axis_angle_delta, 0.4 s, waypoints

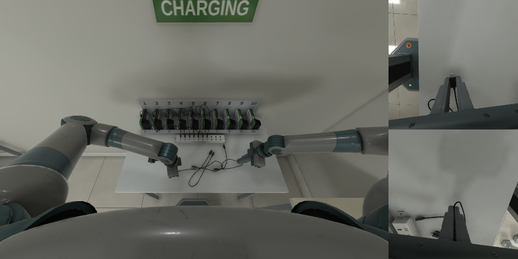R 402 -274 51, 6 34 -94, -98 18 1, 2. L 344 107 47, 0 0 -100, 98 20 0, 15. Base. Head 0 56. Camera 126 -2 804, 56 0 -83, 0 -100 0

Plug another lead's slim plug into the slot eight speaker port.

right position: 0.0 0.0 0.0; rotation: -0.47 -0.58 -0.66 0.5; gripper: 0.0
left position: 0.0 0.0 0.0; rotation: 0.88 -0.48 -0.01 0.2; gripper: 0.8
base: 0.1 0.0 0.0
head: 0.3 -0.6
